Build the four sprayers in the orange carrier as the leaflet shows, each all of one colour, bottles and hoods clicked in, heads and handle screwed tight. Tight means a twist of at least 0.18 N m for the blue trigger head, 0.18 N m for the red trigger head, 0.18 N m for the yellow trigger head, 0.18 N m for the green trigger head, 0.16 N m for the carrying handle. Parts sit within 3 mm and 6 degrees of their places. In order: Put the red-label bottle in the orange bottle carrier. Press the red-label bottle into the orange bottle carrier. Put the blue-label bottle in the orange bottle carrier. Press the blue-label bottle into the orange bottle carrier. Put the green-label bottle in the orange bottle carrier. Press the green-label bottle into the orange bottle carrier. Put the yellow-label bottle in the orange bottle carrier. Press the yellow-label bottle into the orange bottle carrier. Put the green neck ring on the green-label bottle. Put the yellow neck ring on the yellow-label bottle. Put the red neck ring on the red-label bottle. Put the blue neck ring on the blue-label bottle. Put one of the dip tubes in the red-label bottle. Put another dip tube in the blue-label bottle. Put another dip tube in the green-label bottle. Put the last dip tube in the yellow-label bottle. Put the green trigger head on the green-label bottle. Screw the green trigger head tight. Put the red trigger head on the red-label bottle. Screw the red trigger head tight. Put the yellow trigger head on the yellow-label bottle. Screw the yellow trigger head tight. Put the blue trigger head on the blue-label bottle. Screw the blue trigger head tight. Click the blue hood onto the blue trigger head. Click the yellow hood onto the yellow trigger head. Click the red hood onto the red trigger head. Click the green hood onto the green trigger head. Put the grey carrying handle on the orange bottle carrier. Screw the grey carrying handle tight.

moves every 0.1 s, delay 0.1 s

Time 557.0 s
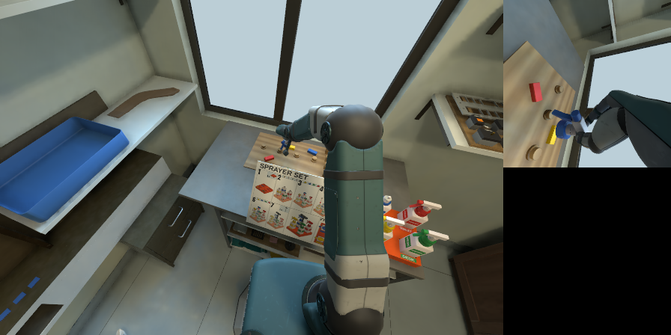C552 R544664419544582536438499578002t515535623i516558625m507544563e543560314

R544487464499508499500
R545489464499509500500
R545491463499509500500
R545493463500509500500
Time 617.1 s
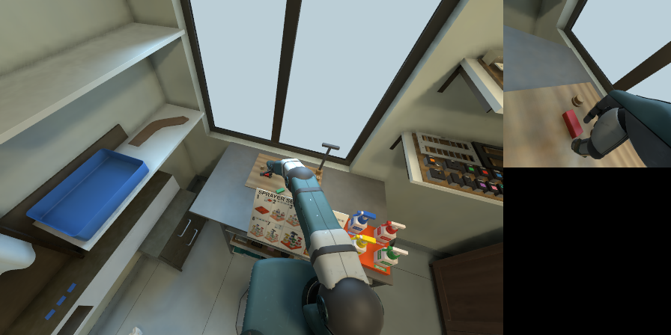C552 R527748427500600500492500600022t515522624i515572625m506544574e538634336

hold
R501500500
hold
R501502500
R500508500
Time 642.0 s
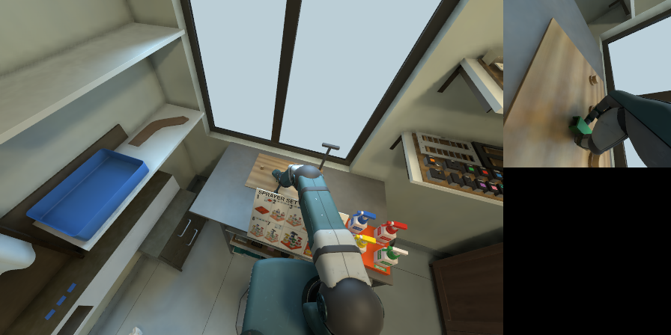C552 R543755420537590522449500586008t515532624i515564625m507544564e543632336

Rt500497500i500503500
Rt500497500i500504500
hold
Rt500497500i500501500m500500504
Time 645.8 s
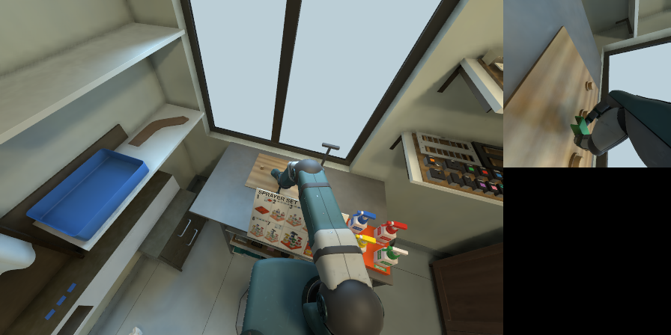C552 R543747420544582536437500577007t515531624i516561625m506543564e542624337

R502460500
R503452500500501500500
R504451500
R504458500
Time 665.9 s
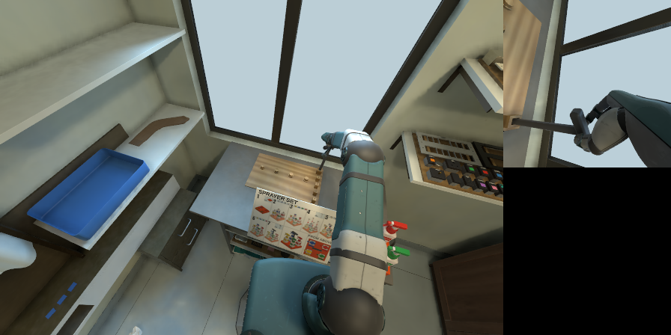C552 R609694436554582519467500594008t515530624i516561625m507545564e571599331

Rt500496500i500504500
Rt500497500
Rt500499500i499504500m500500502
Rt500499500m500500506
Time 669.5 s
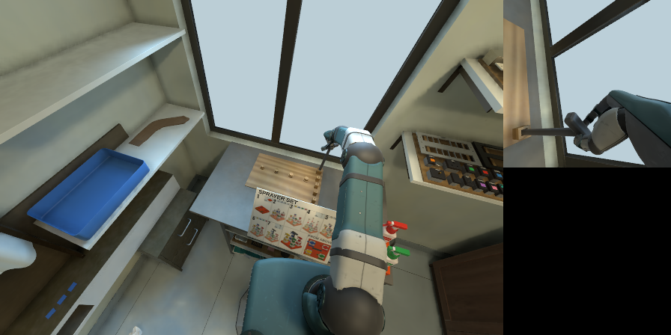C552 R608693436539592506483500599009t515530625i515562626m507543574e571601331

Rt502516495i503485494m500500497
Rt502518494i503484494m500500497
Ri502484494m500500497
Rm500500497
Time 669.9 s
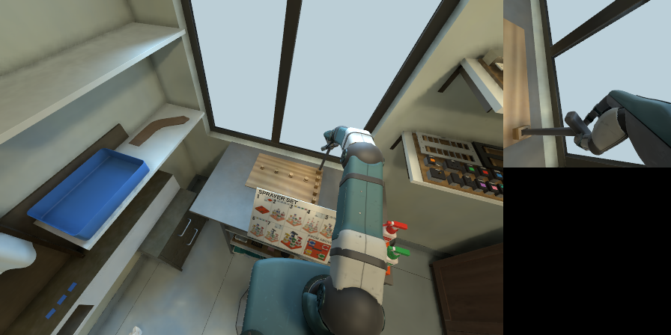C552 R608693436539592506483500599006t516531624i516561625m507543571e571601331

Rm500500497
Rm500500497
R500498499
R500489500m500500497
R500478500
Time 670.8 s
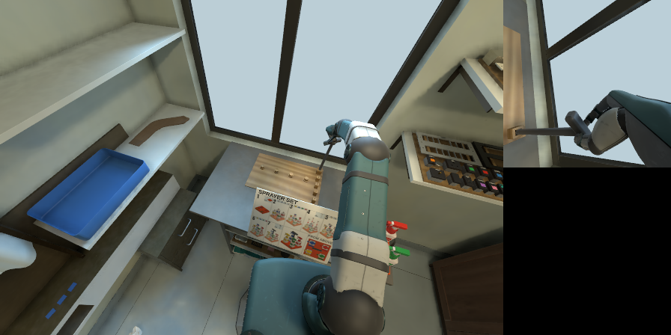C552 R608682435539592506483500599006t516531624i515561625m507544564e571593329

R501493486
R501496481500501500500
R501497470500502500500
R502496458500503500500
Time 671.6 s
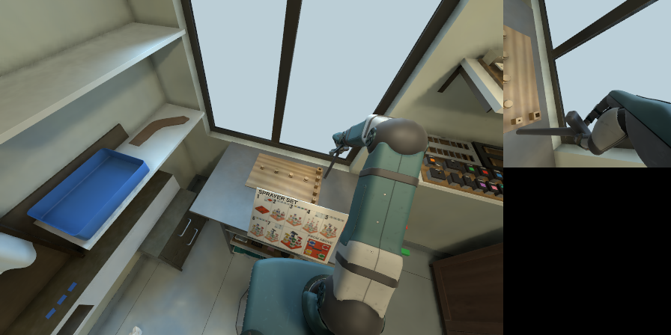C552 R608677410540592505488500599007t516532624i515561625m507545563e570570317

R503497449499504500500
R503498456499504501500
R503500469499503501500
R503501480499502500500
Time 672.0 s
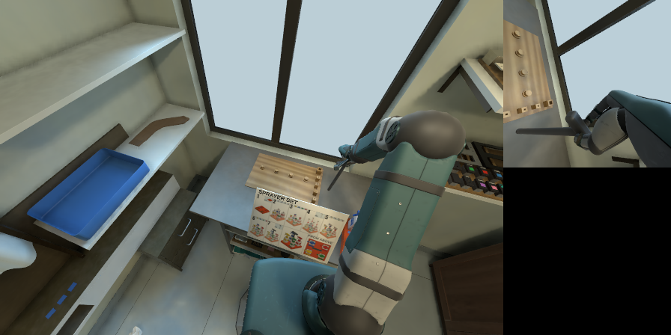C552 R609675389540592503494500600007t516532624i515561625m507545563e570559307

R502501480499502500500
R502500472500503500500
R502501460500504500500
R503502451499505500500
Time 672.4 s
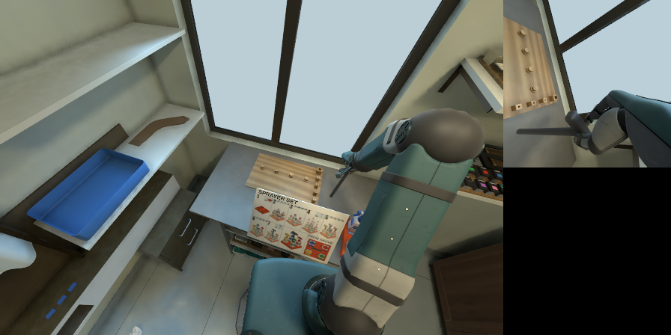C552 R610676379540592501497500600007t516532624i515561625m507545563e570555302

R503503446499506500500
R503505445500507500500
R503506444500507500500
R505507445499508500500
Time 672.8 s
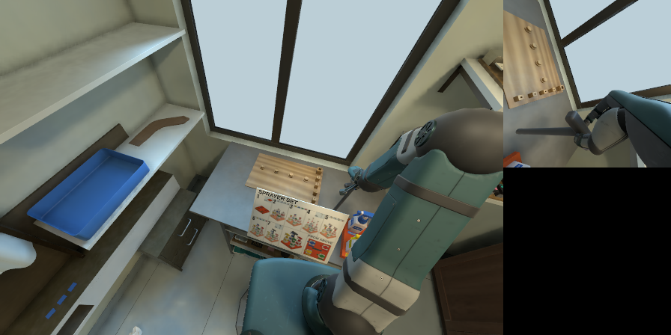C552 R610677357540592498506500600007t516532624i515561625m507545563e570549294

R510507449499509500500
R516507456499510500500
R526506465499511500500
R535505474499511500500
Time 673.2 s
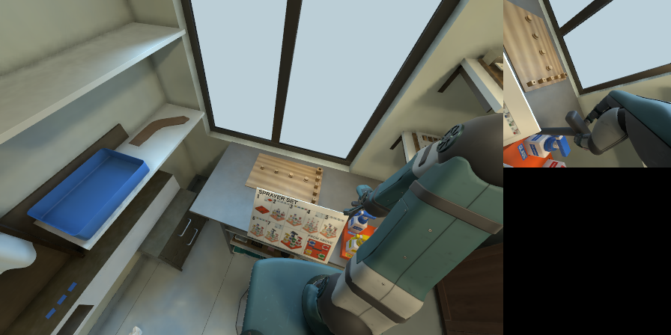C552 R613680337539592493518500598007t516532624i515561625m507545563e573547288

R539504480499510500500
R540503483500510499500
R540503483500510499500
R539503483500509500500
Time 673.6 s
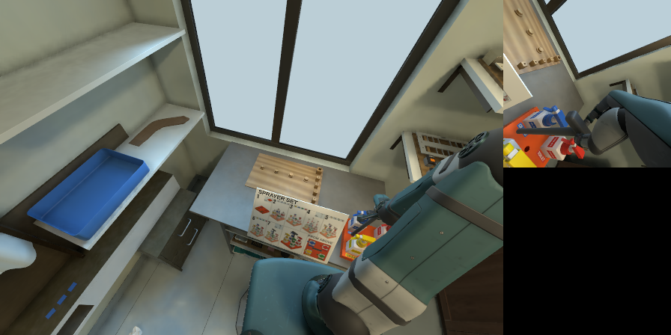C552 R628682327537592487533500595007t516532624i515561625m507545563e580549285

R533502486499507500500
R526502489500506500500
R515501493500503499500
hold
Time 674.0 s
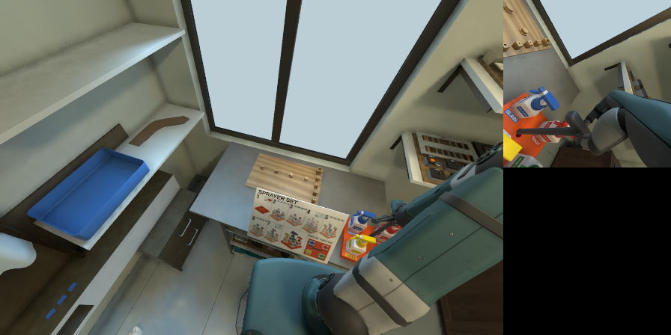C552 R641683322535592483543500590007t516532624i515561625m507545563e586552283

hold
hold
R501504499
R502508500499501501500
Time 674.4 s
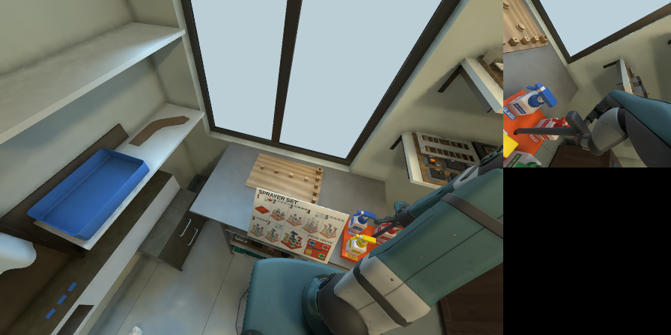C552 R643683321536592482543500590007t516532624i515561625m507545563e587552283

R502508500
R501506500
R500506500t500517495i503484495
R500506500
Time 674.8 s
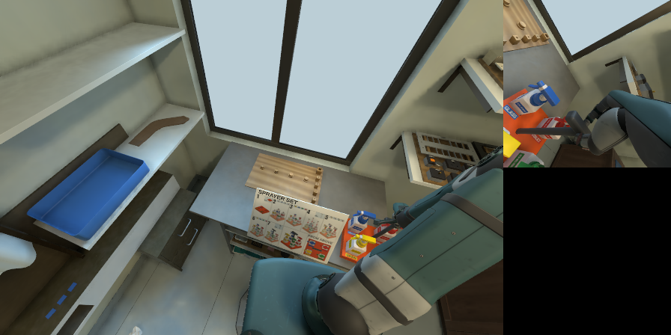C552 R643686321535592482544501590007t516532624i515561625m507545563e589554284

R500504501500500500500
hold
R499500500
hold
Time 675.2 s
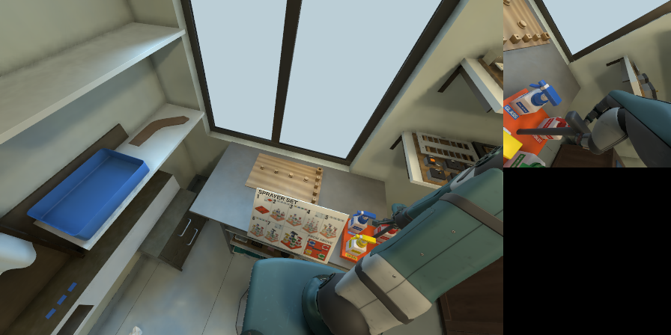C552 R643688321535592482544501590006t515532624i516562625m507545563e590555285

hold
R500504500
R500508500
R500510500
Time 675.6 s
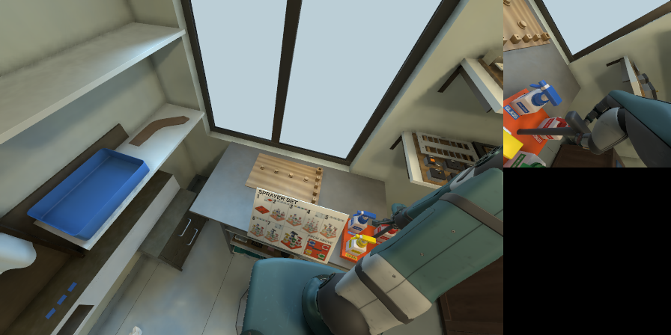C552 R643689321535592482544501590006t515532624i516562625m507545563e591556286

R500509500
R500506499
hold
hold
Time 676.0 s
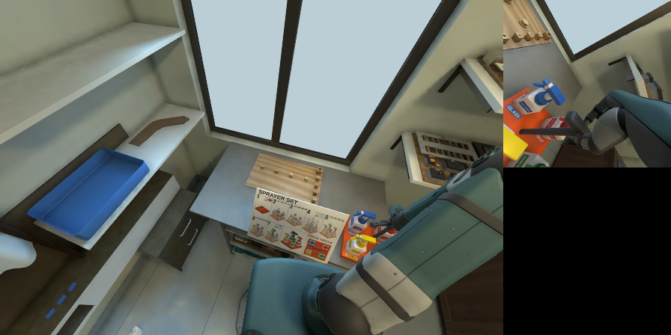C552 R643692321535592482544501590007t515532624i516561625m507545563e593558287

Rt500509497i501492497
Rt500501500i500500501
Rt500498500i500502500
Rt500496500i500504500
Rt500494500i500506499m500500502
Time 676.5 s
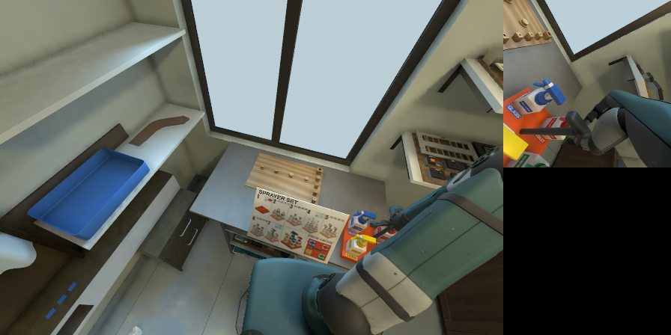C552 R643692321535592482544501590009t515530624i516563626m507545563e593558287

Rt500495500m500499506
Rt500497500i499503500
Rt500499500m499500506
Rm499500506
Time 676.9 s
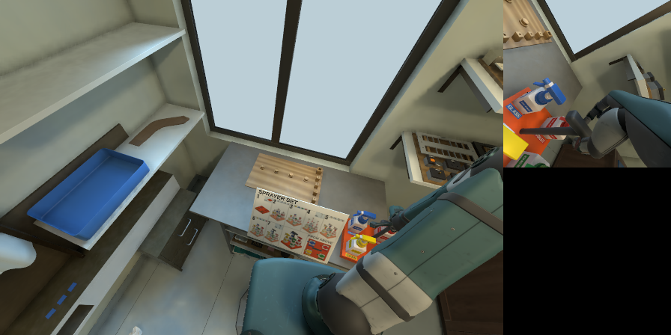C552 R643692321535592482544501590017t515525624i516568625m507544568e593558287

Rm500500502
Rm500500502
Rm500500502
hold
R500494500
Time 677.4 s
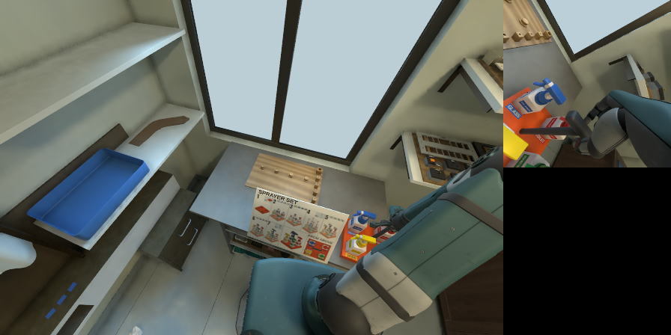C552 R643692321535592482544501590017t515524624i515569625m506543573e593558287

R500483500
R498480498501502501500t500505500i500495500
R496486496502505503500
R494494493504508505500i500495500
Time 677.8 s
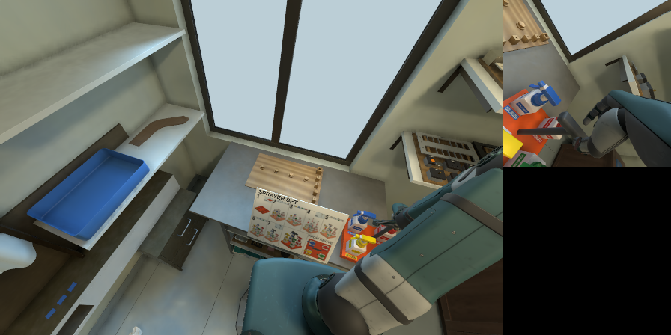C552 R643686321533593482546501589014t515527624i515567625m506543574e590554285

R493498491505511507500t500504500i500495500
R492499489506512508500t500504500i500495500
R491499488506513508500i500495500
R491500488505513507500t500504500i501495500
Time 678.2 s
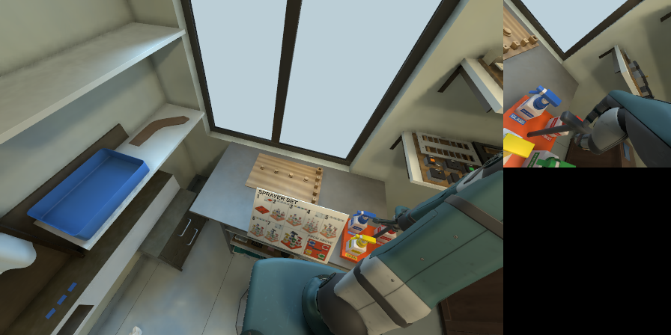C552 R639685317521596485559500581006t515532624i515561626m506543574e588552282

R493500490505511507500t500504500i501495500
R494503493504508505500t500504500i501495500
R496508497t500504500i501495500
R498512500t500504500i500495500
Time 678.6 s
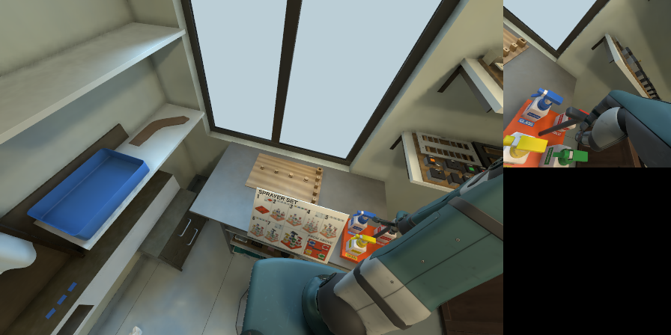C552 R635686313511599489570500571000t515536624i517555626m506543574e587550280

R500514501t500504500
R499512501t500504500
Ri500499500
Rt500505498i501495498m500500499
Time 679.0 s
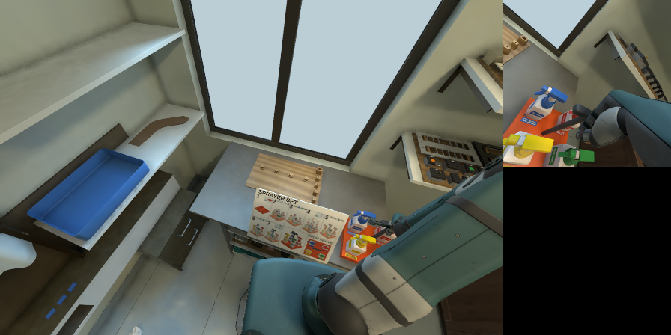C552 R635691314511599489570500571000t515539625i517551625m506543574e591554282

Rm500500497
hold
Rm500500497
Rm500500497
R501500500
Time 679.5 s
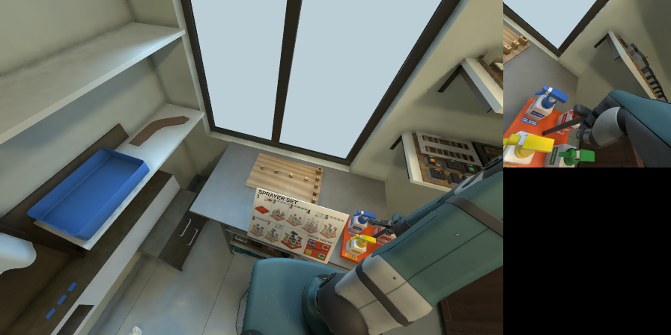C552 R635691314511599489570500572000t515540624i517551625m506544571e591554283

hold
Ri500496499
hold
Ri501496499
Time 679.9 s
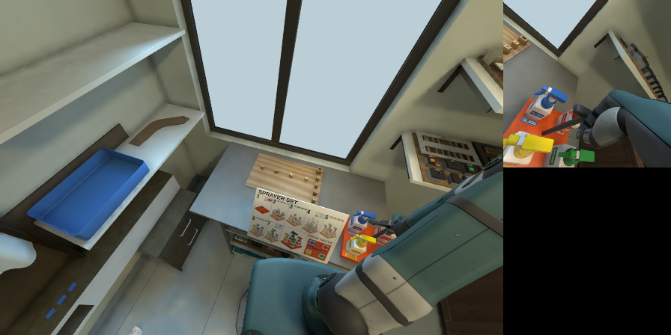C552 R635691314511599489570500571000t515540624i517551625m506544569e591554283

R499499501t500503499
R497500504500498500500
R494501509500497500500
R493501515500496500500
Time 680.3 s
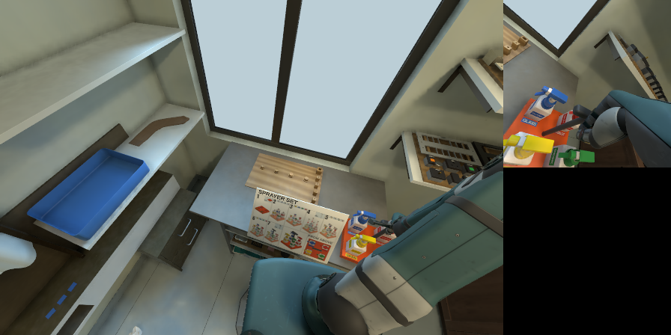C552 R635691315512599489569500572000t515539624i517551625m506544569e591554283

R494500521500495500500
R499500528500494500500i500497499
R506500534500494500500
R518501533
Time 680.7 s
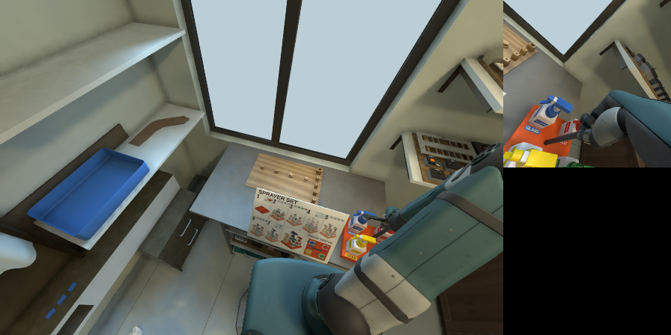C552 R633691323512599490564500577000t515539624i517550625m506544569e589555287

R529501525500500500500i501498499
R536500512500503500500
R538499500501506500500t500503498
R534500486501508500500t500503499i500501500
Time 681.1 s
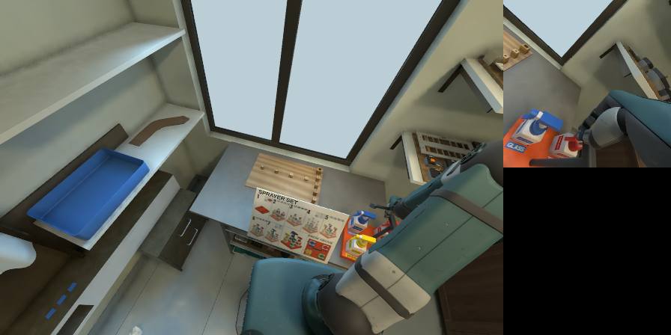C552 R644692333512599489563501578000t515538624i518549625m506544568e592559290

R529500475500508500500t501510497i501495498m500500501
R518500465500508500500t501517494i502488494m500500499
R507500460500508499500t502520493i503485493m500500497
R492500461500506499500i501486493
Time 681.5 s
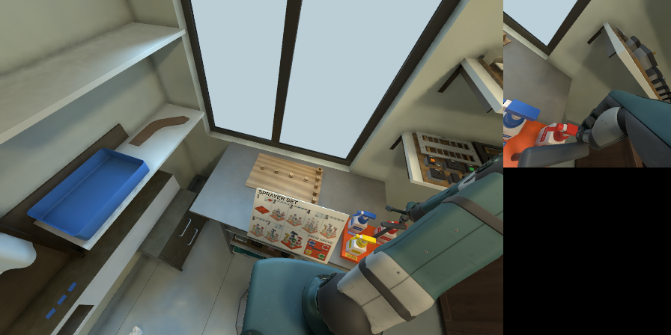C552 R655692324510599488572501570000t516538624i519547624m506544569e597561285

R481501466500504500500t502517494i501488494m500500497
R471501475500501500500t503518493i503483492m500501498
R464501486500498500500t502510496i502490496m500500497
R462500500500495500500t502502499i501498499m500500497
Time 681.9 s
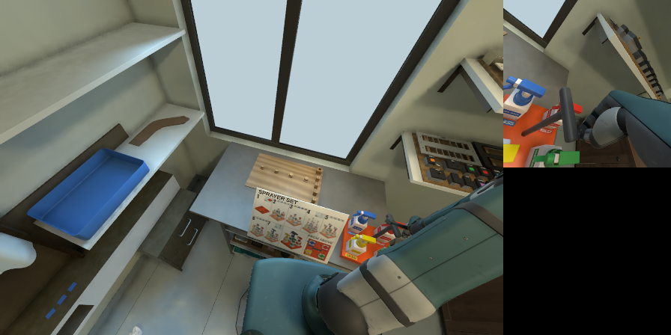C552 R648692310510599488576500565000t514541623i517550625m506544565e596557280

R464500513500492500500t502501499i501499499m500501500
R472501525499490501500t502505498i501495498m500500503
R481501534500490501500t502512496i502487495
R494501539500492500500t503518494i503482493m500500501
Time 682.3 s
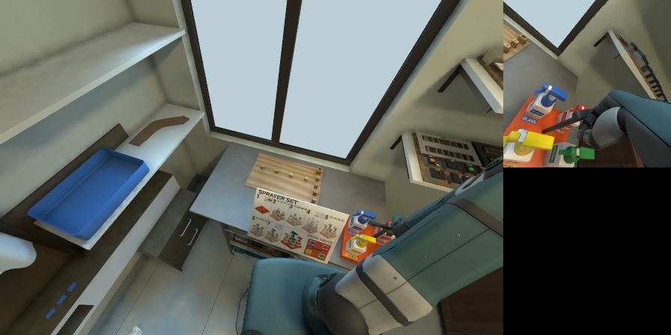C552 R634692314512599489569500573000t514540623i518551625m506544564e591555284

R505501540500493500500m500501499
R518501534i503483492m500501498
R528500526500500500500t504517493
R535500514501503500500
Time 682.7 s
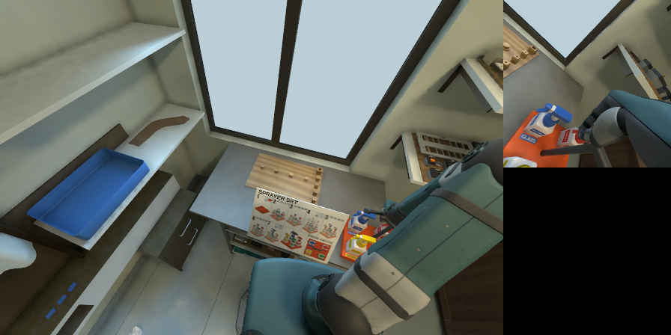C552 R636692329513599490562500579000t513541624i517549625m506545564e590557290

R538499501501506500500t503509496i502492496m500501497
R536500486500507500500t503507498i502494498
R530500475500508500500t503514495i503487495m500500499
R519500466500508500500t503517493i503482492m500499501
